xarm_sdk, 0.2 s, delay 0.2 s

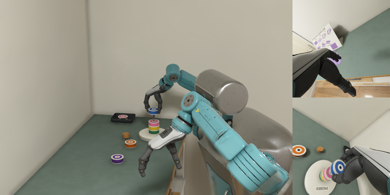R 250 -580 137, 0 0 -100, 57 -82 0, 45, tips 15 16 124, 21 75 125, 4 77 125. L 453 149 205, 0 0 -100, -100 0 0, 96, tips 15 12 123, 21 -106 124, 4 -106 125. Base. Camera 808 1217 773, -27 -92 -29, -96 28 -1
right.set_servo_cartesian([249.6, -580.5, 137.4, -180.0, 0.2, 34.9])
right.set_gripper_position(402)
right.move_thumb(15.3, 15.6, 124.1)
right.move_index(20.8, 75.3, 125.3)
right.move_middle(4.0, 76.7, 125.2)
left.set_servo_cartesian([453.5, 149.3, 204.6, 180.0, 0.0, -90.0])
left.set_gripper_position(850)
left.move_thumb(15.2, 12.0, 123.1)
left.move_index(21.2, -105.7, 124.2)
left.move_middle(4.1, -106.2, 125.3)
base.move(0.0, 0.0, 0.0)

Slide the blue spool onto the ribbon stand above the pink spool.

right.set_servo_cartesian([250.1, -580.4, 133.6, -179.8, 0.1, 35.0])
right.set_gripper_position(269)
right.move_thumb(16.0, 28.0, 122.3)
right.move_index(20.8, 67.3, 124.1)
right.move_middle(4.2, 71.8, 124.1)
left.set_servo_cartesian([453.5, 149.6, 204.7, 180.0, 0.0, -90.0])
base.move(0.0, 0.1, 0.0)
